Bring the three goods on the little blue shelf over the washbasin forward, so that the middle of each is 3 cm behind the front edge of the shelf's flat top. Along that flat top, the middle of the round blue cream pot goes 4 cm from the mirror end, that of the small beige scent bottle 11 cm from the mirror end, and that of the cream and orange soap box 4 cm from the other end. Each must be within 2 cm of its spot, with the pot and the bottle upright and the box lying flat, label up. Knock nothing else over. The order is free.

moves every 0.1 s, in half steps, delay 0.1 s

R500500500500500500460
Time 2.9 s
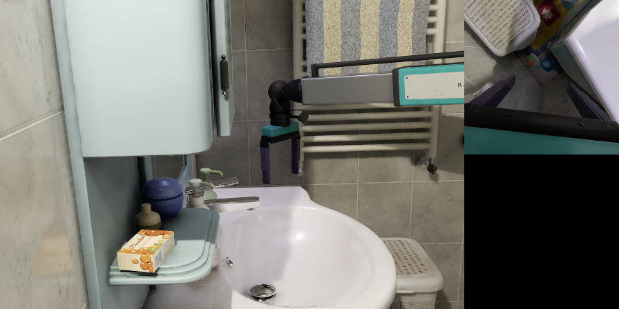C514 R534621632500600500427500432128e553549616

R500480498500500500460
R500448498500500500460
R496418493500498502500
R495400487502498502473
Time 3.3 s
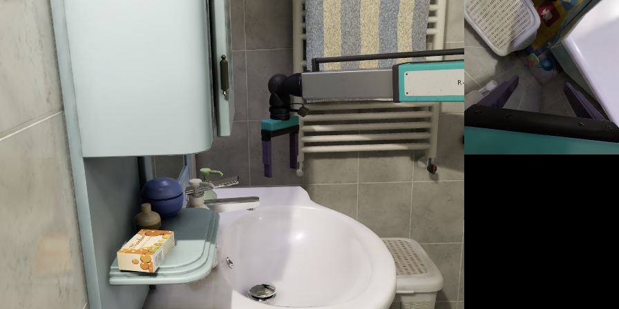C514 R534614632500600500427500432100e553544616

R491394477502496502500
R487396470503494503500
R483402459505492505500
R478408446508490507500
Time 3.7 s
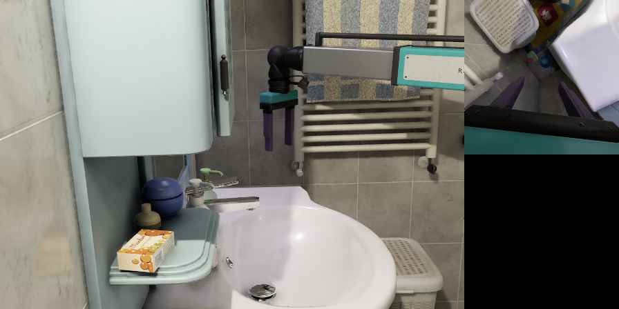C514 R531592627497600503430500429084e553525611

R471418433508486508500
R469428425509484512500
R465440418509484512500
R464450410509482514500
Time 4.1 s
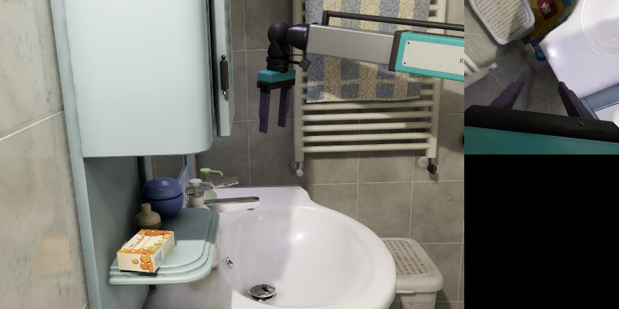C514 R525575612489599509437500422084e553510595

R462460404511482514500
R464466401509482514500
R463474398510480516500
R465480395508480517500
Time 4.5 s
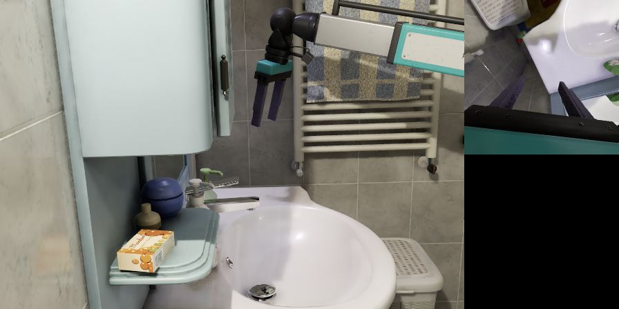C514 R518566592478597514448501414084e555504573

R467482395508480517500
R469484394506480517500
R470488392506480517500
R472490391506482517500
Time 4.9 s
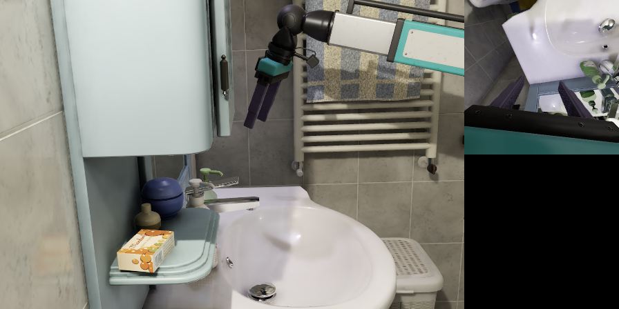C514 R511563569464592515461500408084e559504553

R474492391506482517500
R476492391504480520500
R477492388504480520500
R479492388504480518500
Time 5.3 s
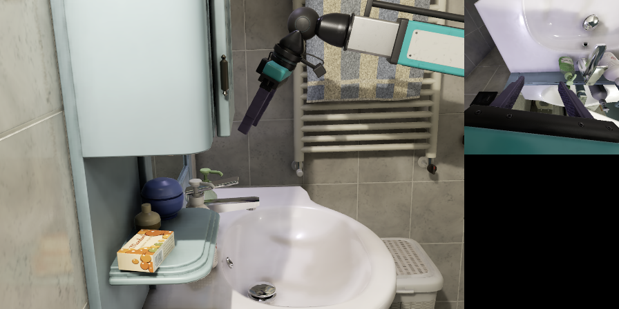C514 R506561545450586514474501403084e563506533

R481492387502480518500
R483492387502482518500
R483492387502482518500
R483492387500480516500
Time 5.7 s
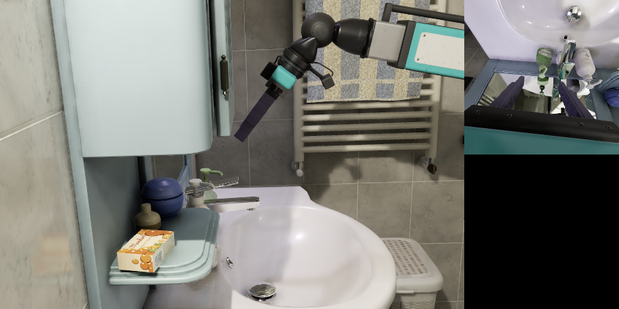C514 R502559521438578509487501401084e569509516

R485492387500480516500
R487492386500482518500
R485494387498482519500
R483494387498482517500
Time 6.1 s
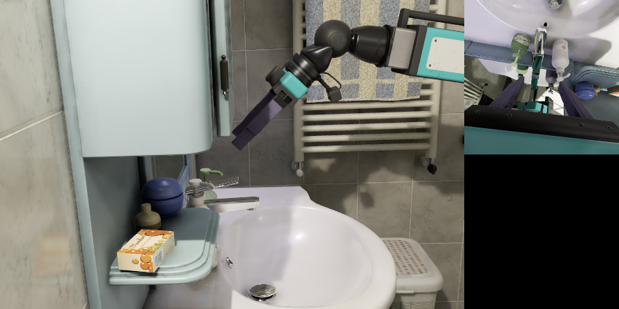C514 R499558497428569500501501400084e573513501

R479496388498482517500
R475498387498482517500
R464504391497482515500
R451510400497482515500
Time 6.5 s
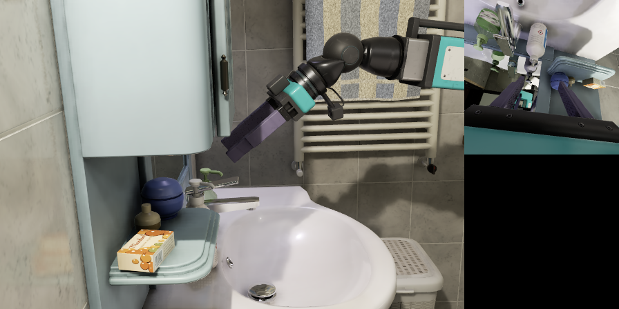C514 R494557473421560490513500401084e574518487

R446516422497486513500
R447518446496490509500
R463514471497494505500
R481506490
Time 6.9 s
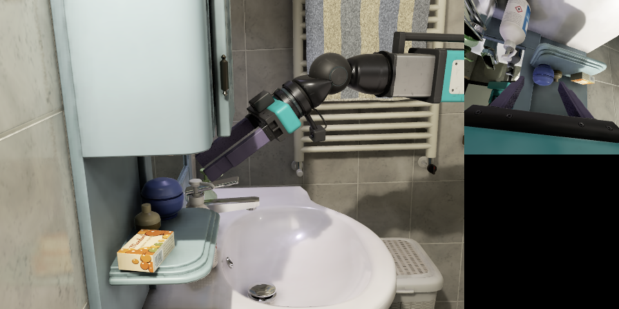C514 R483561457418553481522500403084e564525477

hold
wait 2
R500500502
hold
hold
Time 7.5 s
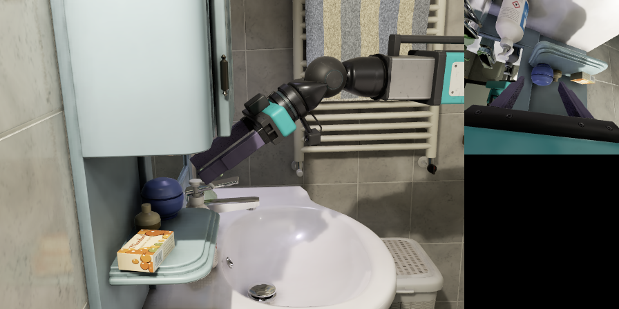C514 R482561457418553481523500403084e564525477

R500500502
hold
hold
R498500500500500502500
R493508497499500506500
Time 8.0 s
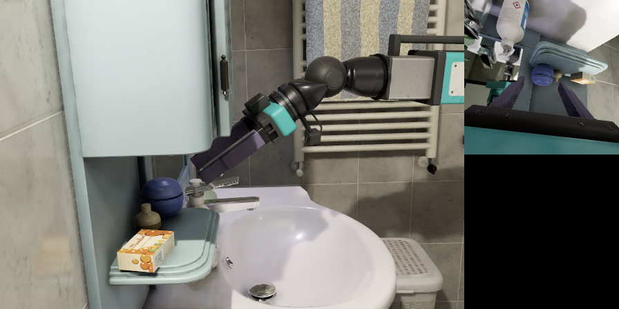C514 R482561457417553481523500403084e564525477

R484518493498500511500
R464528487497500513500
R448536485497500513500
R442536486
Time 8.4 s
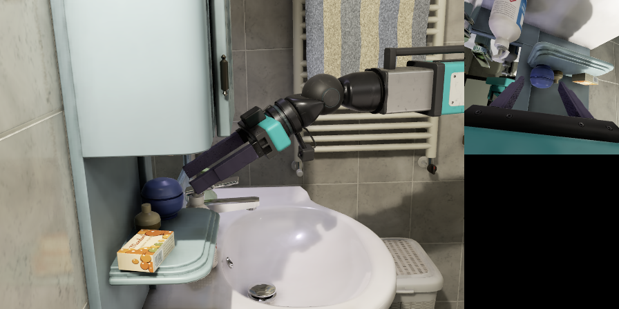C514 R477565455414546480523500403084e563531476

R444532488
R457522491500500502500
R472514494
R487506497
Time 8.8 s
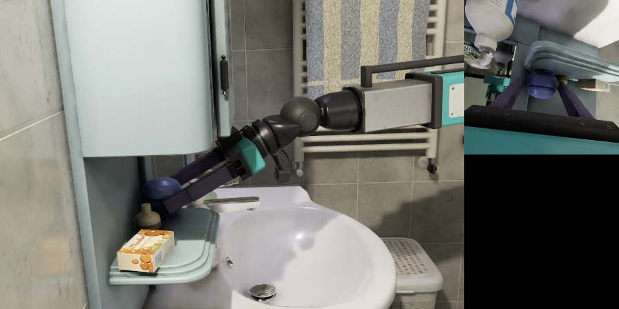C514 R466572453412544480523500403084e551540473

hold
hold
R500500500500500500484
hold
hold
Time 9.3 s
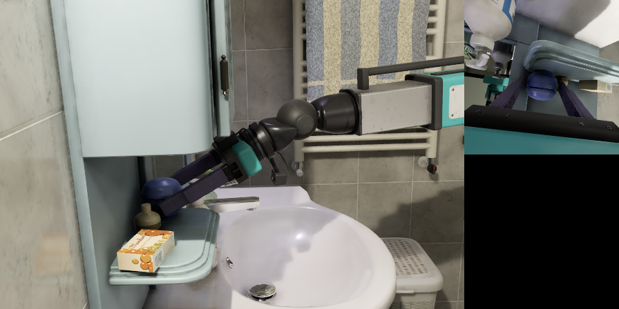C514 R465572453412544480523500403083e551540473

hold
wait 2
R500496502500500498494
R500488502
R500486500
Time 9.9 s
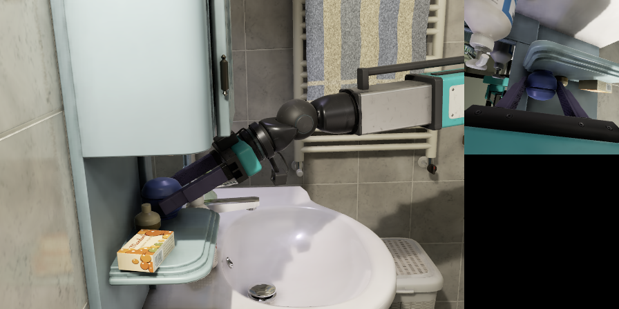C514 R465572453413544480523500403073e551540473

hold
hold
hold
R516498499
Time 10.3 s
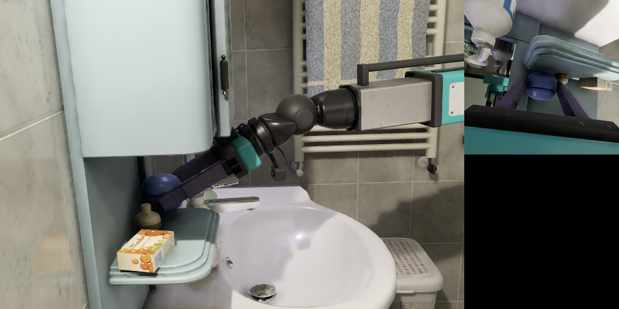C514 R465570453413544480523500403072e551538473

R532496497
R550496495
R556498496
R544506496
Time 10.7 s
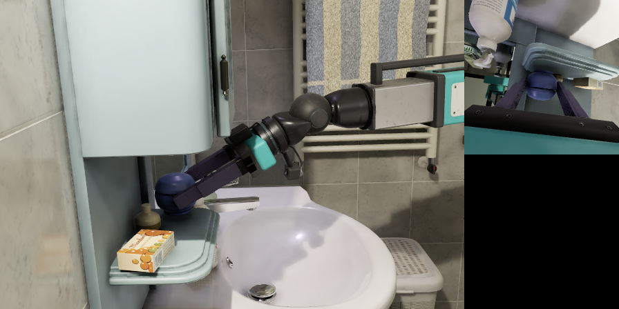C514 R473570452413544480523500403072e557538473

R522514497500500500515
R506512499
hold
R502500500
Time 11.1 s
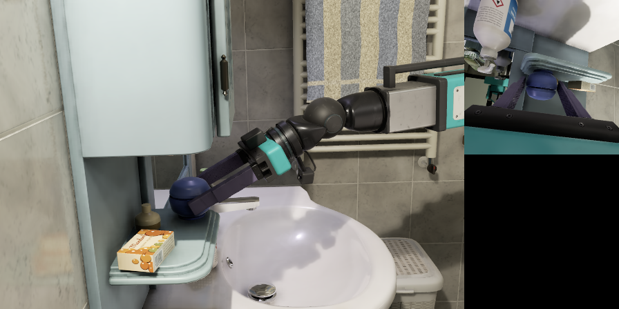C514 R478572451413544480523500403087e563540473

hold
R500502500
hold
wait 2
R517490504500500500512
